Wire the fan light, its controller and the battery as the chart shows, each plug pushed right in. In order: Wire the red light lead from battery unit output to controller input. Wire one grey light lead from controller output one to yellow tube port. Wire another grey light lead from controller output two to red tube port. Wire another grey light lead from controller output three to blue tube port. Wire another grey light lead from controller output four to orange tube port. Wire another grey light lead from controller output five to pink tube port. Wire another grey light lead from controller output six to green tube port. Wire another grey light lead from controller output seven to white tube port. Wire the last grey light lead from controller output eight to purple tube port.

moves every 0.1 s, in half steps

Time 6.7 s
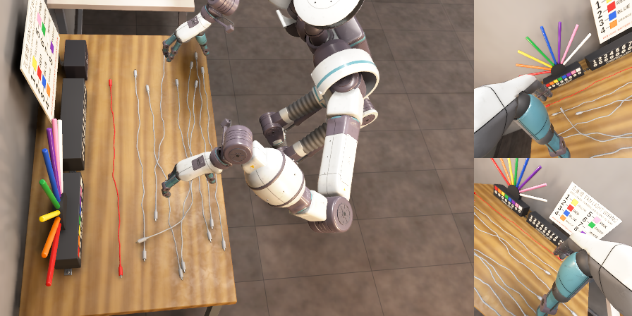C558 R505836563500600500405500470119t521486652i530630654m506630655e510802684 L514831426500600500595500530119t522514652i530370654m506370654e628845415

hold
Li499500500m500502500
Li497500500m500524498
Li495500500m500553482
Li493500499m502566454
Lm503548449
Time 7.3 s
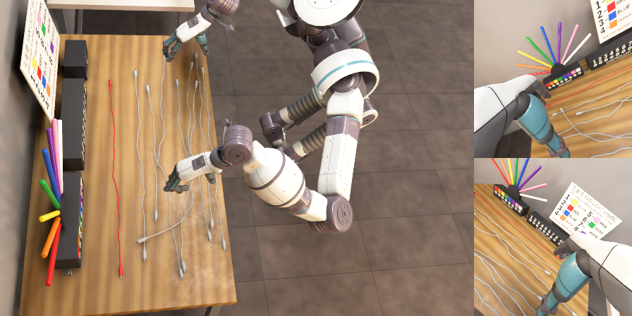C558 R505836563500600500405500470119t521486652i530630654m506630655e510802684 L514831426500600500595500530095t522514652i525372654m506424634e628845415

Lm502521464
hold
Lm500502492
Lm500501494
Ri499500500m500498500
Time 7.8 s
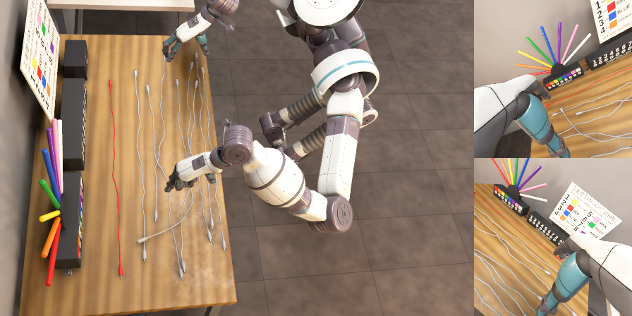C558 R505836563500600500405500470119t521486652i530630654m506630655e510802684 L514831426500600500595500530083t522514652i522374654m508446594e628845415

Ri497500500m500476498 Lm500500498
Ri494500500m501446482
Ri493500499m502434454
Rm502452449
Rm502479463
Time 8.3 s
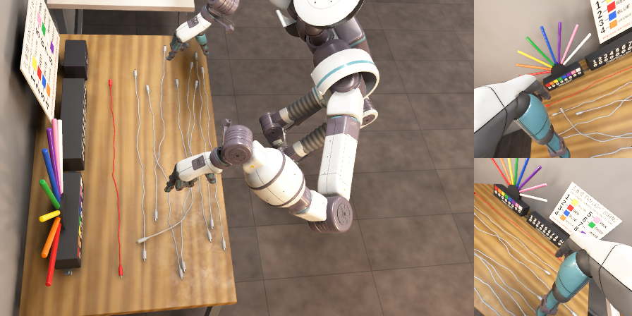C558 R505836563500600500405500470086t521486652i523626654m507560613e510802684 L514831426500600500595500530083t522514652i522374654m508446593e628845415

hold
Rm500498492
Rm500500494
R500496500 L500496500
R500488500e497506496 L500486500e496494503
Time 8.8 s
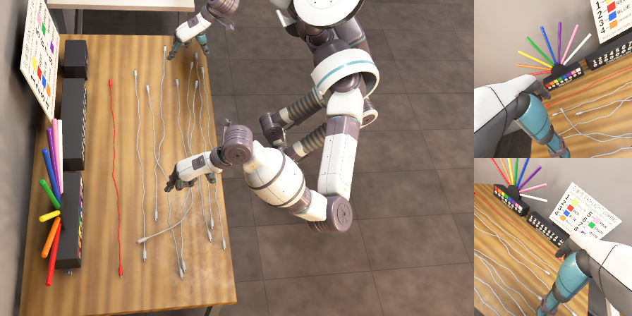C558 R505836563500600501405500470083t521486652i522625654m508554593e510802684 L514830426500600500595500530083t522514652i522374654m508446593e628845415

R500476500e496504494 L500474500e494486504
R500464500e497492492 L500464500e493478505
R502456501e499482493 L502456501e493470505
R500446500499500502500e501472494 L502444501499500502500e490462506
R500448500e503468495 L500448500e493462505
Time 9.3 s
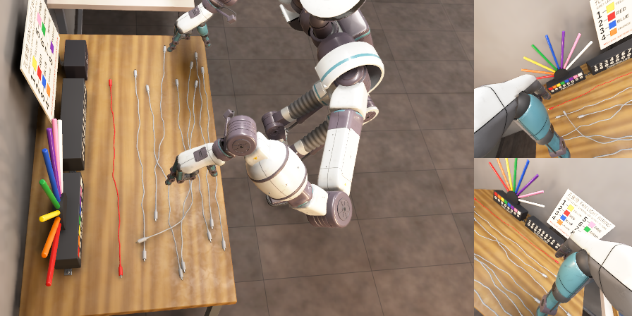C558 R505824563499600500405499470083t521486652i522625654m508554593e510799682 L515818426499600500595501530083t522514652i522374654m508446593e626838416

R500454500e504468497 L500456500e496462504
R500458500e504468497 L500460500e498462504
R500462500e504468497 L500460500e498462504
R502462501e504466500 L500460500e500462504
R502460501e506462501 L502458501e500460504
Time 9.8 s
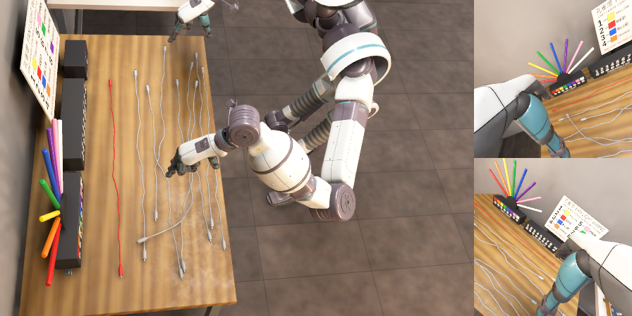C558 R506814563499600500405499470083t521486652i522625654m508554593e511790682 L515808426499600499595501530083t522514652i522374654m508446593e625827418

R500454500e507460499 L502454501e499460506
R500454500e507460499 L500454500e499458506
R500454500499500502500e509458500 L500452500499500502500e502454505
R502458501e510458503 L500458500e506458505
R502458501e511458501 L502458501e504458506
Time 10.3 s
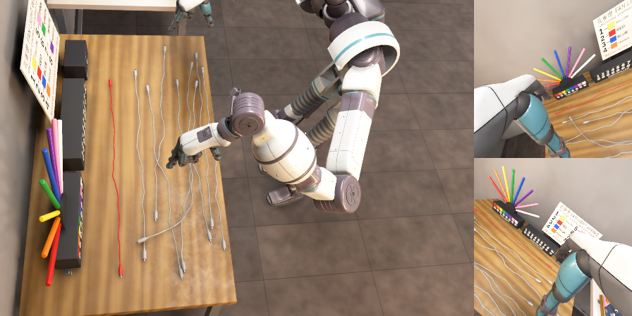C558 R506800564498600500405498470083t521486652i522625654m508554593e513779682 L515794426498600499595502530083t522514652i522374654m508446593e625816419

R500460500e511460501 L502460501e504458506
R500462500e513460502 L500462500e503460508
R500462500e514460503 L500462500e504458509
R500460500e517458502 L500460500e504456511
R500464500e519458503 L500464500e505456512
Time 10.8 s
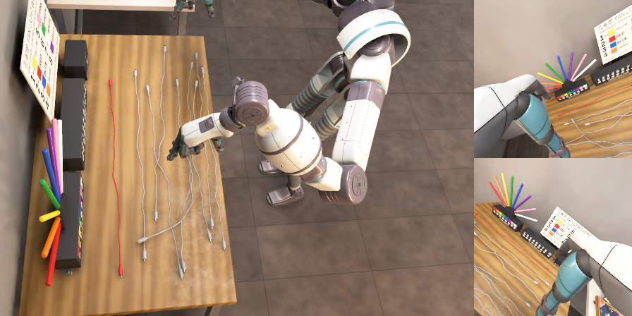C558 R506790564498600500405498470083t521486652i522625654m508554593e517768683 L515784426498600499595502530083t522514652i522374654m508446593e626804421

R500472500e521462504 L498472499e507460513
R497482501501500498500e522468505 L498484499501500498500e509466513
Re516484504 L496496500e504480513
R496504498501500498500 L496508500501500498500e500496509
R496510498
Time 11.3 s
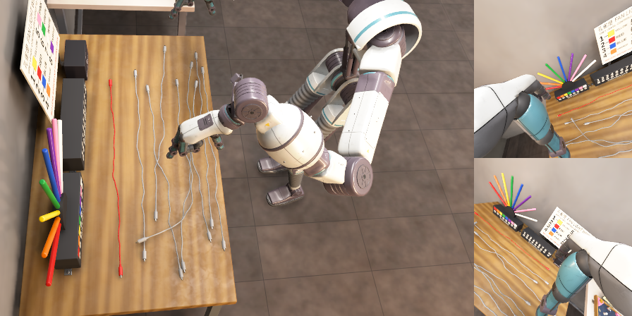C558 R506788564500600501405501470083t521486652i522625654m508554593e521762684 L515782426500600500595499530083t522514652i522374654m508446593e628798425

hold
hold
R504494502
L502496501
B501503499
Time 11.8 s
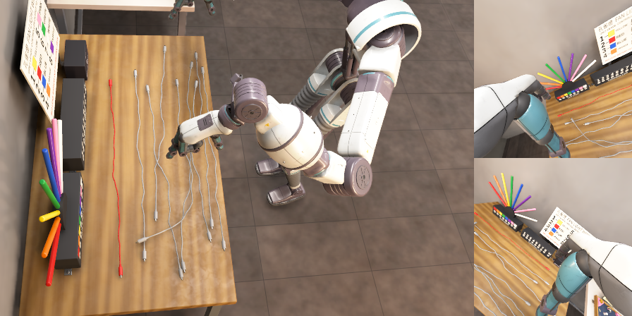C558 R506787564500600501405500470083t521486652i522625654m508554593e521762684 L515781426500600500595500530083t522514652i522374654m508446593e627798424

B503508497
B506513494
B509518492
B511522491
B512526489
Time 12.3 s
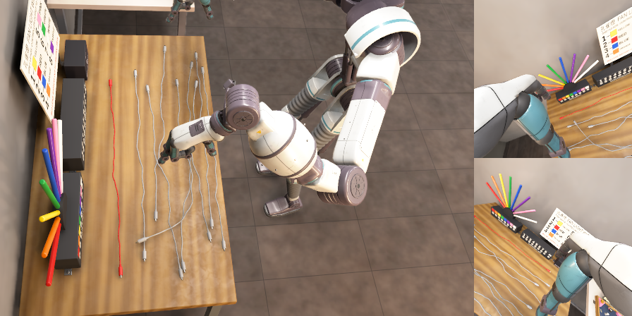C558 R503787558500600501404500473083t521486652i522625654m508554593e522762678 L509781420500600500596500527083t522514652i522374654m508446593e623798417

B513530487
B515533486
B516535485
B517536484
B517537484
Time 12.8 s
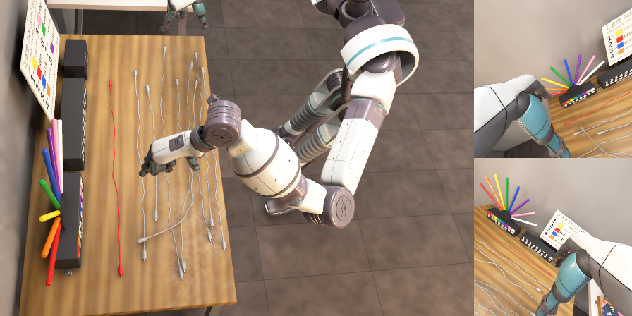C558 R499787546500600501402500478083t521486652i522625654m508554593e524762666 L497781408500600500598500522083t522514652i522374654m508446593e611798399

B518537484
B517536485
B516534485
B515532486
B514530487
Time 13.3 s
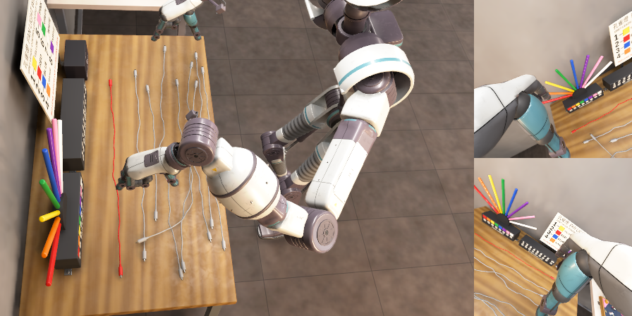C558 R494787535500600501401500483083t521486652i522625654m508554593e526762652 L485781397500600500599500517083t522514652i522374654m508446593e597798381

B512527489
B510523490
B508518492
B506513494
B504508497
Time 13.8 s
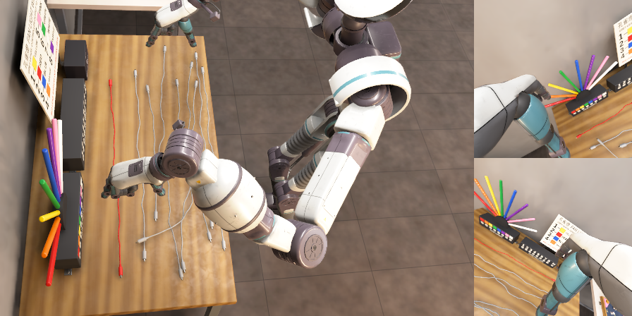C558 R491787528500600501401500486083t521486652i522625654m508554593e526762644 L476782390500600500599500513083t522514652i522374654m508446593e588798371

hold
hold
hold
hold
hold
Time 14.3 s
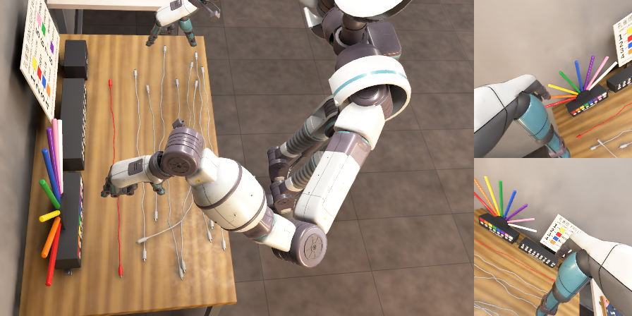C558 R491787528500600501401500487083t521486652i522625654m508554593e526762644 L476781391500600500599500513083t522514652i522374654m508446593e587798370

hold
hold
hold
hold
E498501
E486506
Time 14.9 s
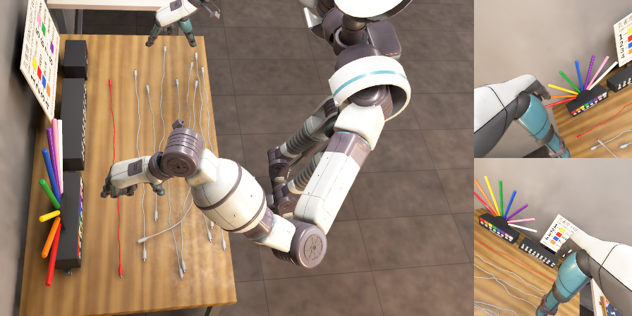C558 R491787528500600501401500487083t521486652i522625654m508554593e526762644 L476781391500600500599500513083t522514652i522374654m508446593e587798370

E468513
E458517
E466514
hold
hold
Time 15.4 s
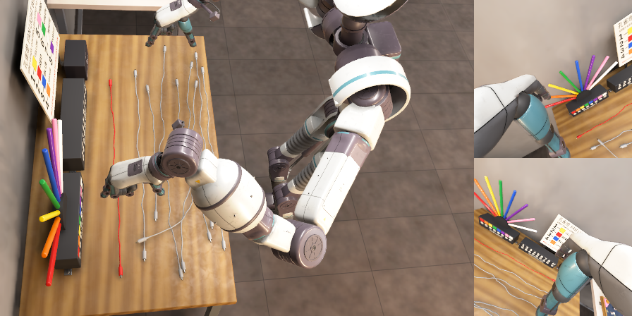C558 R491787528500600501401500487083t521486652i522625654m508554593e526762644 L476781390500600500599500513083t522514652i522374654m508446593e587798370

L500500500
hold
hold
hold
R500506500502500500500t500501500i499498500 L500506500498500500500t500499500i500502500
R498514500506500501500t500504501i499495500 L500512502494500499500t500496501i500505500
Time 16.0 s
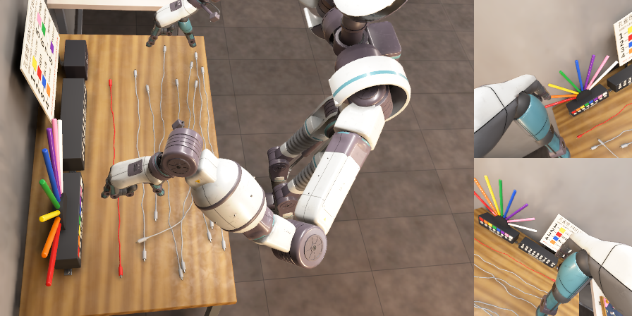C558 R491787528500600501401500487082t521487652i522624655m508554593e526762643 L476782390500600500599500513082t522513652i522376654m508446593e588798370

R496528501512500504500t500508501i500493500 L500522502490500501500t500492501i500507500
R492540501518500504500t500510501i500494499 L498532502486498500500t500490501i500506499
R490554503522500505500t500511500i500494498 L498546502484498500500t500489500i500506498
R485562504525500507500t500510500i500494499 L498554502482498500500t499490500i499507499
R481568508527500508500t500510500i500492500 L498558502482498500500t499490500i499508500
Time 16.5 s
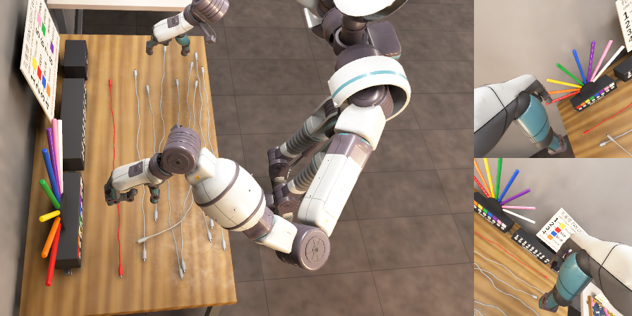C558 R487801530495598520401498486059t522502653i521610654m508554593e523763638 L476793390500599485599502515059t521498653i521390654m508446593e591801370

R479568507529498508500t500511500i500491500e484490470 L496558501482500500500t500489500i500509500
R476568511531498508500t500511500i500489500e484472468 L496560501482500500500t500489500i500510500
R474564513533498508500t500511500i500489500e485462464 L496560499482498500500t500489500i500511500
R472566512531500508500t499511500i500489500e483454457 L496562499482498500500t500489500i500511500
R470562514531500508500t500510500i501489500e484444452 L496560499484500500500t500490500i501511500
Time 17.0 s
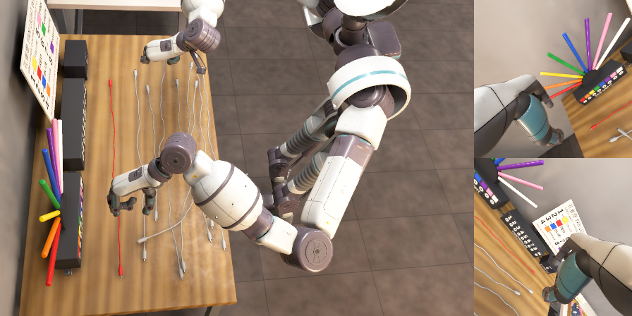C558 R480818534488587547401495485034t521519653i522594655m508554593e519756629 L475809390501595468599504515034t521481653i522406655m508446593e594805369

R467562518531498508500t500509500i501489500e485444446 L496564499484500500500t500491500i501511500
R463558521529498508500t500509500i501489500e484462450 L494558497482498500500t500491500i501511500
R461558523527500508500t500509500i501490500e483494457 L492562497482498500500t500491500i501510500
R460558525523500507500t500510500i500495500 L492562499482498500500t500490500i500505500
R458552527521500507500t500499500i500499500 L490556499482498500500t500501500i500501500
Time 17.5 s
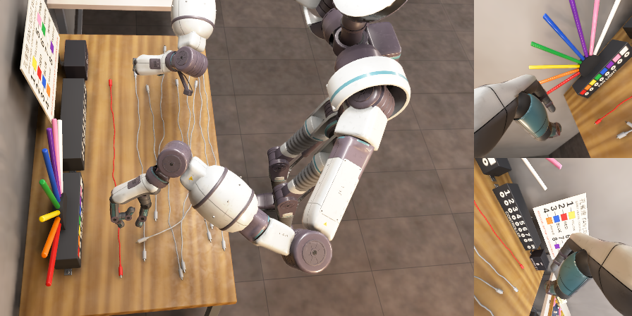C558 R469833541482571568402492483014t521533653i523580655m508554593e514750616 L473825388502588453599506516014t521467653i523420655m508446593e596811371

R458552531520500505500t501509498i502489497m500500499 L492560497482500500500t501491498i502511497m500500498
R456550530516498504500t500501500i500499500m500500501 L491560495482500500500t500499500i500502500m500499500
R456548530512498504500t500504500m500500501 L491560493482500500500t500496500
R453546532509500505500t500502501 L489560492484498500500t500498501m500500501
R451544534505500505500t501513497i502487497m500500498 L489562492484498500500t501486497i502513496m500500498e497518510
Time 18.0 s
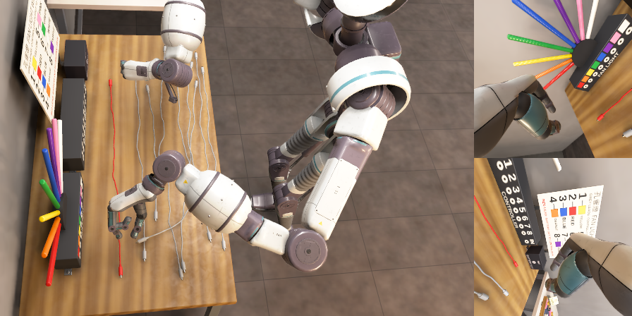C558 R458845549480562576402491482010t522536653i523578655m508554593e512756612 L471839386504581441598507516010t521464653i523422655m508445593e596817374

R451544536504500503500t499500500i500501500m500500499 L489560494482500500500t500500501i500499500m500501500
R453544536502500502500t499498501i499503501 L489558492482500500500t500502501m500500501
R453542536502500502500m500500501 L487560492482498500500i499492502
R453542536 L487560490482498502500
R453544534500500502500 L489562492482500500500
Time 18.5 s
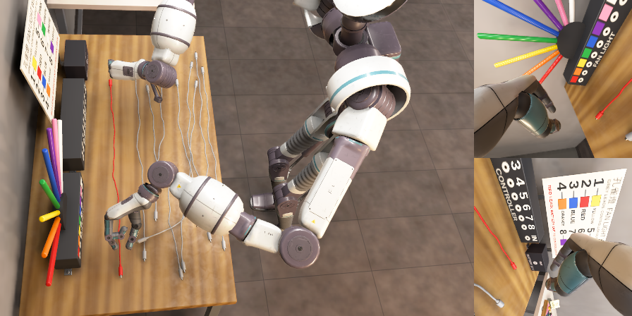C558 R443858560480559578402490482009t521537654i523578655m508554593e512762613 L467857383505569428598510516008t522462654i524422655m508445593e594823378

R453546534501500504500 L489560491482500500500
R456550530503498504500 L489560494482500500500e489520519
R460554529504498503500 L491562495482498500500e489520519
R467556524506498503500 L494558497482498500500
R476556517508500503500 L496554499484500500500
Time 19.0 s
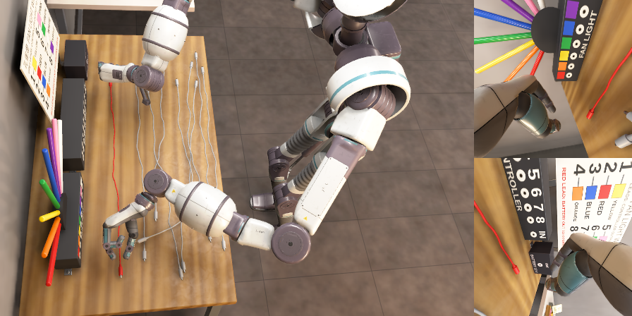C558 R433870567479556580402489482009t521537654i523579655m508554593e511771611 L465871381506557418598511516009t522462654i524422655m508445593e591829383

R487546508509500505500 L498542500488500500500
R494534503507498505500 L500532500490500501500
R498522500504498503500 L500518500
R500512500502500500500 L500510500
L500500500
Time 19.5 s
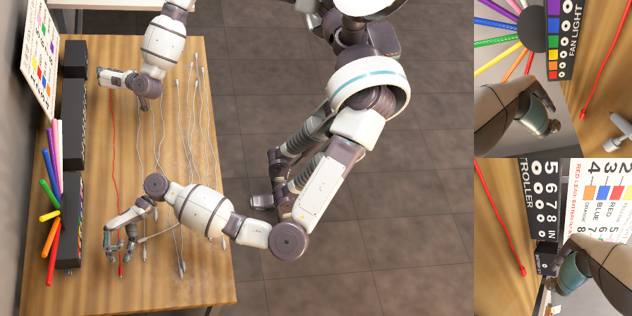C558 R431878568477551583403487481009t521537654i523579655m508554593e510777606 L464878381506551414598513515009t522463654i524422655m508445593e590833386

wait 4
L500500500
hold
hold
R500516500500498500500 L500516498498500500500
R500534500 L500534498
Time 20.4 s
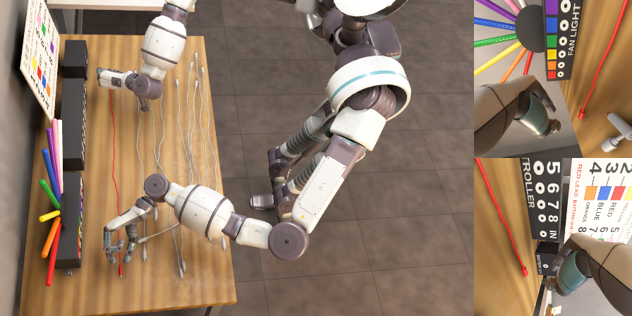C558 R431879568477551583403487481009t521537654i523579655m508554593e510778606 L465879381506550414598513515009t522462654i524422655m508445593e590833386

R500560498502498500500 L500558498
R498572498502496500500 L499570496e496518518
R500570498 L499570496
R500554500 L498554498
R500534500 L502532502
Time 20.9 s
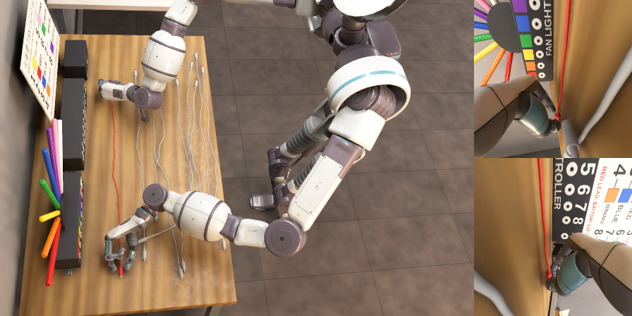C558 R431897568476550583403488479009t520537654i523579655m508554593e511789600 L464896380507550414598512515008t521462654i524422655m508445593e590838391

R502518500 L502516500500500500500
R502508502t503500500 L502508500
Rt504500500
Lt503502500
Rt507498500
Rt506501501i501497500 Lt504498500i500501500
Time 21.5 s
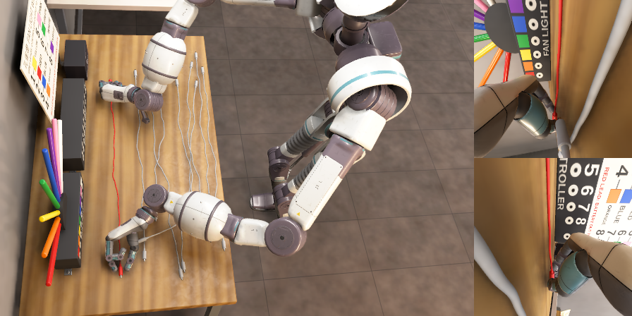C558 R431897568475550583403488479008t517538652i523579655m508554593e511791599 L465897380507550414598512515007t519461653i524422655m508445593e589839392

R498506502t505504501i501493500 L498504498t503496500i500504500
Rt504504501
Rt504506500i501491499 L498504498t503496500i500504500
Rt504508500i501490499 Lt503496500i500504500
Ri501489499 Li500505500
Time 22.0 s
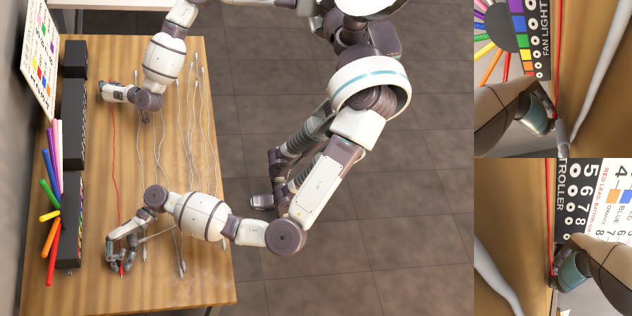C558 R431897568475550583403487479000t518544654i523575657m508554593e511791599 L465897380507550414598512515001t518457653i524426655m508445593e590839392

Rt504506500i502489499 L498504500t503496500i501505500
Rt504505498i502490497 Lt503500500i500503499
Rt505512496i503483494m500500497 Lt503494498i501508497m500500498
Rt505518493i504477491m500499496 Lt504487496i503515495m500501496
R502508502500500498500t505519494i505475491 Lt504482494i503520493
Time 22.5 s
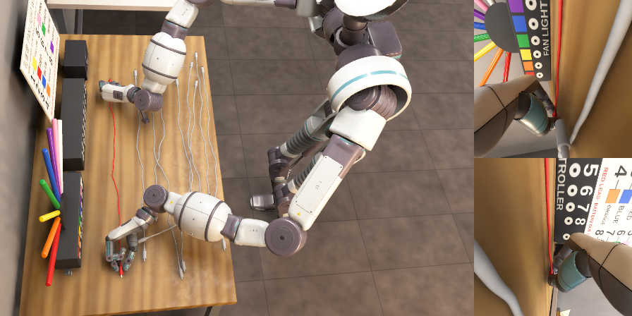C558 R431897568475549583403487479000t519547653i524573656m508554590e511791599 L465897380506550414598513515000t519455652i524428655m508446591e589839392

Rt504518494m500500496 Lm500500496
Ri504475491m500500496 L500504500m500500496
Rm500500496 Lm500500496
Rm500500496 Lm500500496
Lm500500496
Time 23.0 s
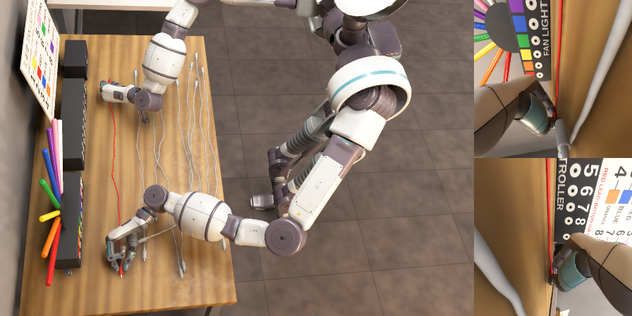C558 R431897568475549583403486479000t518547653i524573657m509554584e511791599 L465897380506550414598513515000t519454652i524428655m508446585e590839392

Rt504513496i503481494m500500498
Rt501504499i501493499m500500501 Lm500500496
R500506502t500499500i500501500m500500502
R499504504
R499502504t501500500 Lm500499498
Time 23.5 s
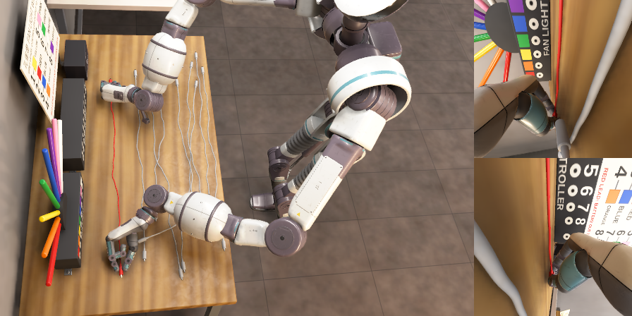C558 R431897568475549583403487479000t518545653i523575657m509554585e511791599 L465897380506550414598513515000t519455652i524429655m508446580e590839392

R500496502t501500500i500501500
R502486502t501497500i500503500
R508464503t501493500i499506499m500500502e501476524
R518444502t502491500i500506498m500499504
R534428502t502495500i500503498m500499504
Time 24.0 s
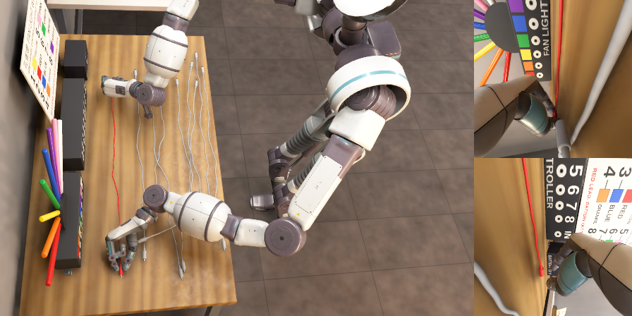C558 R434888569475550583403487478008t520538653i523580655m509553588e511785604 L464897380507550414598513515000t519455652i524429655m508445579e590839392

R546416506i500500499m500499504
R558414508i500498500m500500503
R567418509t501500500
R573424510m500501502
R577428510m500501502
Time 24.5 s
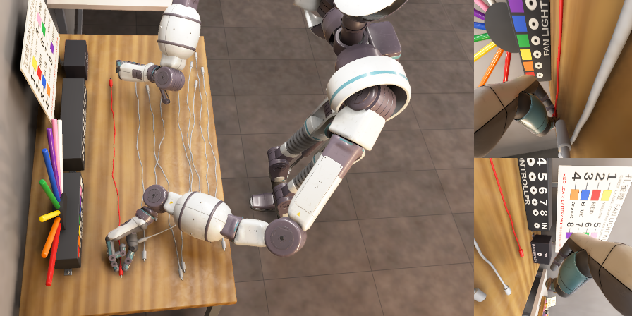C558 R451866571474550583403487478008t521537653i523579655m509553592e513768617 L464897380506550414598513515000t519455652i524429655m508445579e590839392

R577436510
R573446510
R559460508
R544472506e508490519
R526484503
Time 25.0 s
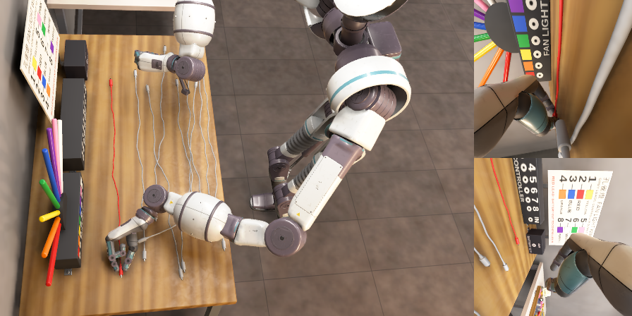C558 R466854573474550583403487478008t521537653i523579655m509554593e517760625 L464897380506550414598513515000t519455652i524429655m508445579e590839392

R512494502
R504498499
hold
hold
hold
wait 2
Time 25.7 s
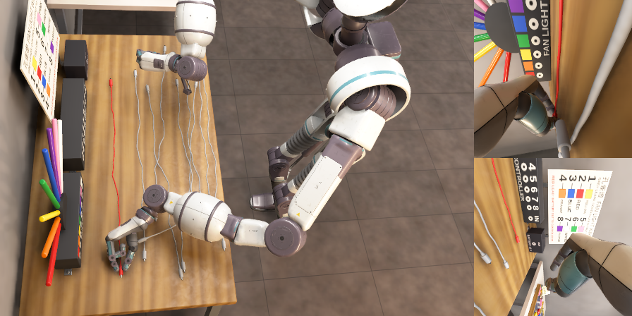C558 R468853573475549583403488479008t521537653i523579655m509554593e517760626 L464897380506550414598513515000t519455652i524429655m508445579e590839392

R498502498
hold
R498502500
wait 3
R500502498
R501504496498500498500
